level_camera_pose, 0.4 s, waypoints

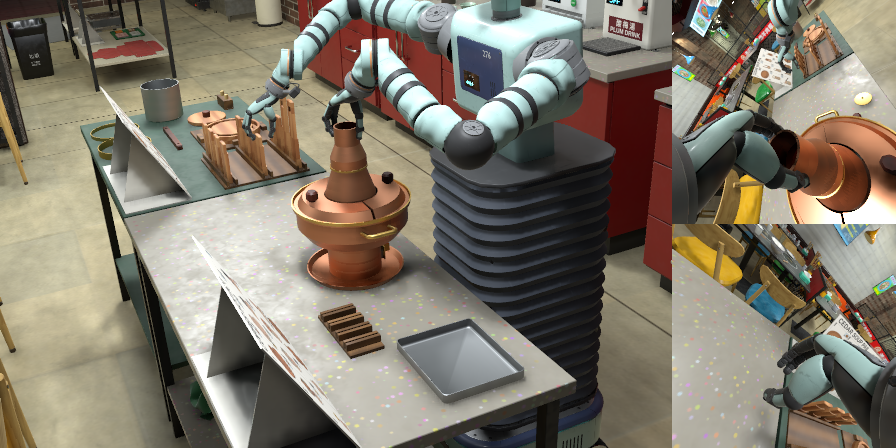R -247 714 2037, 0 100 -1, -99 0 -10, 33, tips 13 17 104, 17 62 105, 3 62 105. L -21 599 1689, 0 100 0, 80 0 -60, 50, tips 13 -6 105, 18 -69 105, 4 -69 105. Base. Camera 1687, -3 44 90, 100 7 0
R438678759500600499401500490033t500500500i500500500m500500500 L495650672500600500580500440050t500500500i500500500m500500500 B500500500

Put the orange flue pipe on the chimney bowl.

R445683758501600500407501463057t500486500i500514500m500515500 L495650672500600500580500440049t500501500i500499500m500499500
